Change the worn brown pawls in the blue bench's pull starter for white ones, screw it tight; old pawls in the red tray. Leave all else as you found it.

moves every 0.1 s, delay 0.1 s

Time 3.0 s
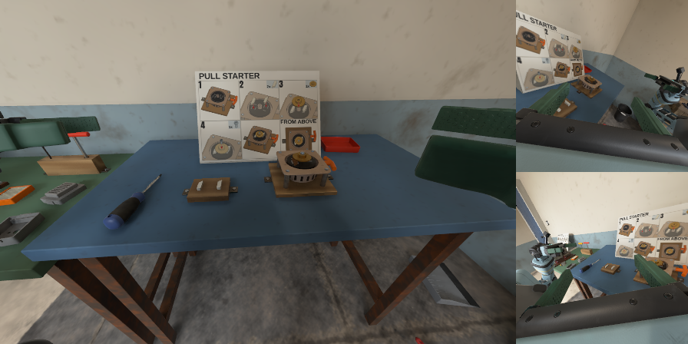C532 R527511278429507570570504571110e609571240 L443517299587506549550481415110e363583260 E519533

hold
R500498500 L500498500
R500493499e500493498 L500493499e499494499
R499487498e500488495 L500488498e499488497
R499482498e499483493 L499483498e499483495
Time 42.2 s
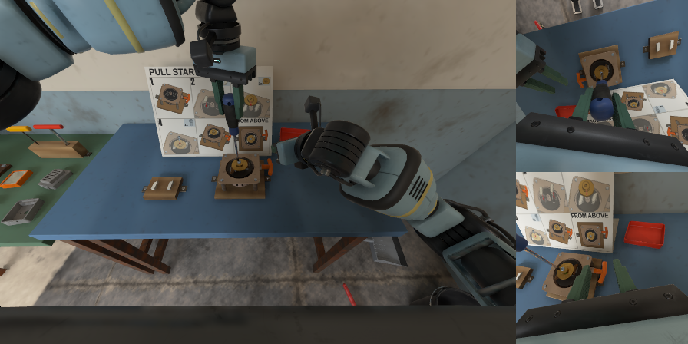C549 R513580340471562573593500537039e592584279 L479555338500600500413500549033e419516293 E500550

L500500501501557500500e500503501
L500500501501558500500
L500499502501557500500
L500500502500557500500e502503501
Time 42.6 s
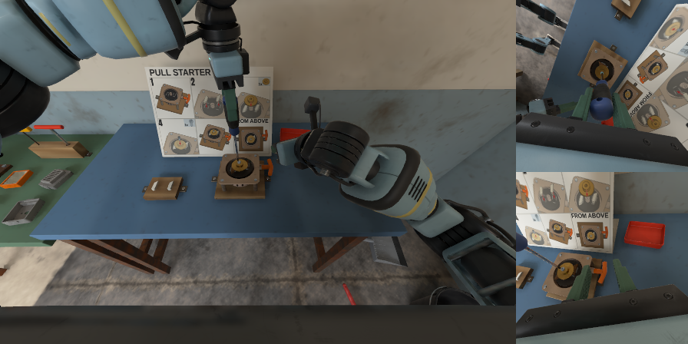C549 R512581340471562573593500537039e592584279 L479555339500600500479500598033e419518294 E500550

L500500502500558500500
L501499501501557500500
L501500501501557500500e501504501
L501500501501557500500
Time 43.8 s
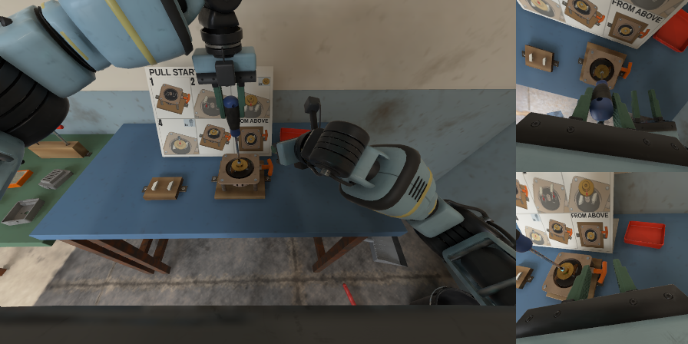C549 R512581340471562573593500537039e592584279 L479556340500600500598500518033e421523295 E500550

L498500499500444500500
L499500499499443501500e499496498
L499500499499443501500
L499500499499443501500e500493498
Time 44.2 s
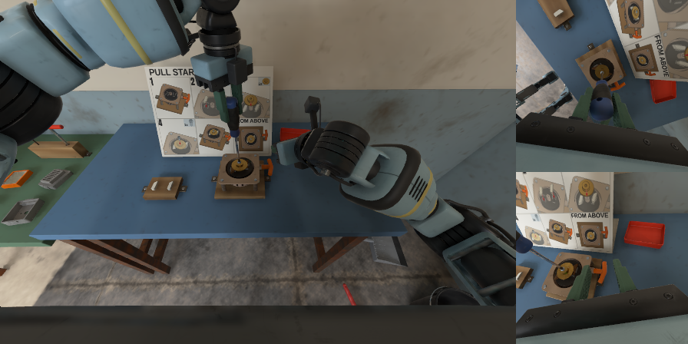C549 R513580340471562573593500537039e592584279 L479556339501600500555499584033e419521294 E500550

L499500498499443501500
L499500498499443501500
L499500498499443501500e501494499
L499500498499443501500
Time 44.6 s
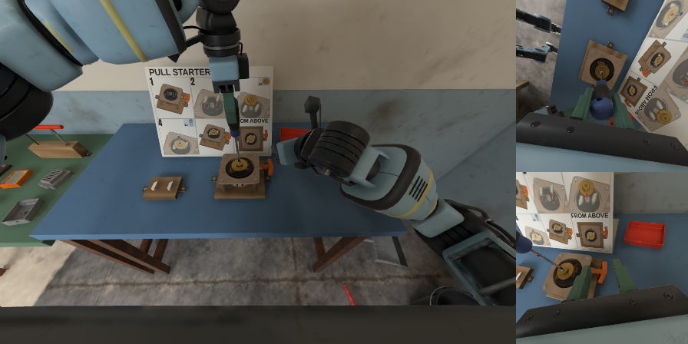C549 R512580340471562573593500537039e592584279 L479556339501600501473500596033e419519294 E500550

L500500498499442501500e502492498
L500500499498442501500
L501500499498442501500
L501500499498443501500e504492498
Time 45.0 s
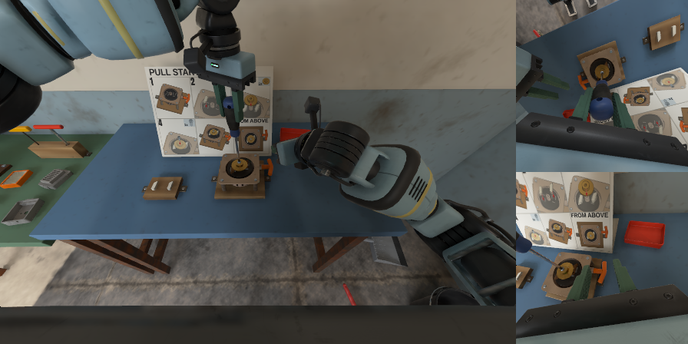C549 R513581340471562573593500537039e592584279 L479556338501600501409501542033e418517293 E500550

L501500499498443501500
L501500499498443501500
L501500499498443501500e504493498
L501500499498443500500
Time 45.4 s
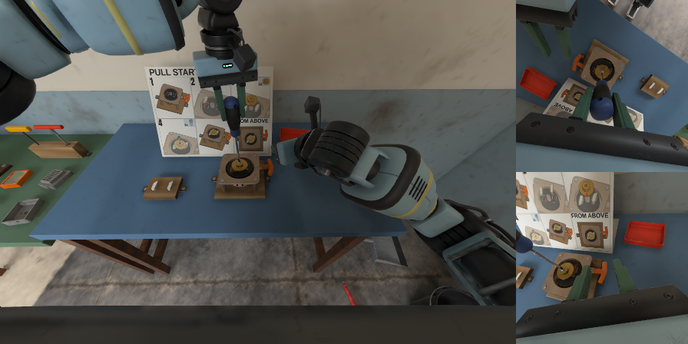C549 R512581340471562573593500537039e592584279 L480556338501600501408501460033e419514292 E500550

L501500499499443500500e504492498
L501500500498445500500
L500500500498449500500e504493498
L500500500499456500500
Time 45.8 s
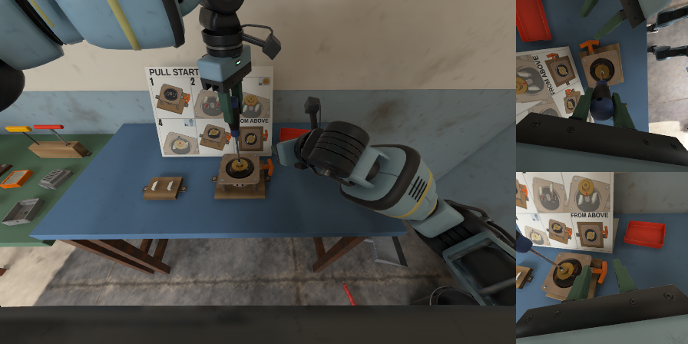C549 R513581340471562573593500537039e592584279 L480556339500600501469501405033e420511291 E500550

L500500500499469500500
L500500500499481500500
L500500500499491500500
L500500500499497500500
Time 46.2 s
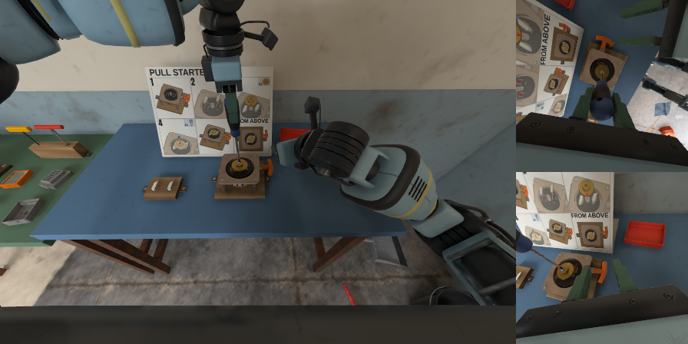C549 R512581340471562573593500537039e592584279 L480557339500600501517501401033e421509291 E500550

hold
hold
L500498499
L500496499500503500500
